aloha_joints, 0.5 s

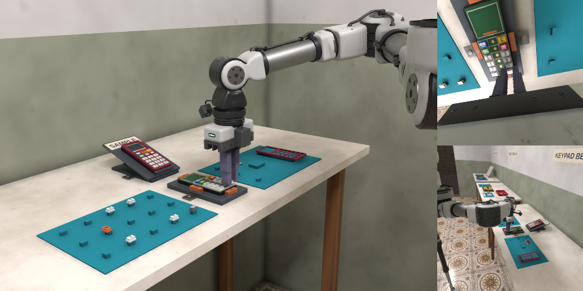R joints 58 101 -96 123 96 -79 63, 646 17 39, 0 0 -100, 0 -100 0, 12. Torso joints 599. Base. Camera 75 740 386, 61 -74 -29, -77 -64 -1
[1.016, 1.766, -1.673, 2.142, 1.683, -1.386, 1.106, 0.11, 0.599, 0.000, 0.000, 0.000]

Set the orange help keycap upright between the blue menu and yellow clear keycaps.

[1.015, 1.763, -1.679, 2.141, 1.679, -1.383, 1.107, 0.25, 0.599, 0.000, 0.000, 0.000]
